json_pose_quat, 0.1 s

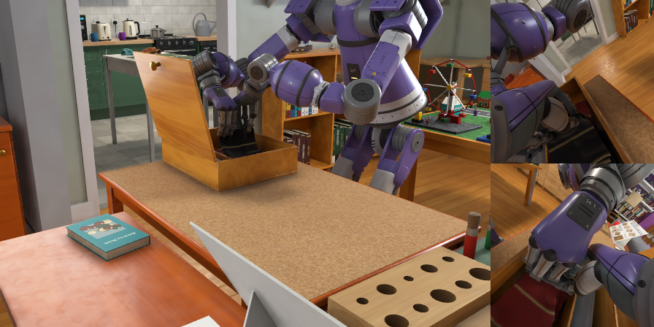R 480 -94 888, 0 0 -100, 0 100 0, 0, tips 16 38 125, 24 52 126, 2 49 126, -13 47 122. L 405 -94 888, 0 0 -100, 0 100 0, 0, tips 15 -40 124, 22 -54 124, 5 -53 126, -13 -49 122. Base. Camera 1254 1122 1239, -54 -78 -30, -82 57 -1
{"right": {"position": [0.480, -0.094, 0.888], "rotation": [0.001, -0.001, -1.000, 0.002], "gripper": 0.000, "thumb": [0.016, 0.038, 0.125], "index": [0.024, 0.052, 0.126], "middle": [0.002, 0.049, 0.126], "ring": [-0.013, 0.047, 0.122]}, "left": {"position": [0.405, -0.094, 0.888], "rotation": [0.003, -0.002, -1.000, -0.002], "gripper": 0.000, "thumb": [0.015, -0.040, 0.124], "index": [0.022, -0.054, 0.124], "middle": [0.005, -0.053, 0.126], "ring": [-0.013, -0.049, 0.122]}, "base": [0.000, 0.000, 0.000]}

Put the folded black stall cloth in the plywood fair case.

{"right": {"position": [0.480, -0.106, 0.881], "rotation": [0.001, -0.001, -1.000, 0.003], "thumb": [0.018, 0.068, 0.110], "index": [0.019, 0.034, 0.118], "middle": [0.004, 0.038, 0.120], "ring": [-0.013, 0.048, 0.122]}, "left": {"position": [0.404, -0.106, 0.881], "rotation": [0.002, -0.001, -1.000, -0.001], "thumb": [0.019, -0.068, 0.111], "index": [0.020, -0.041, 0.119], "middle": [0.005, -0.044, 0.121], "ring": [-0.012, -0.049, 0.121]}}
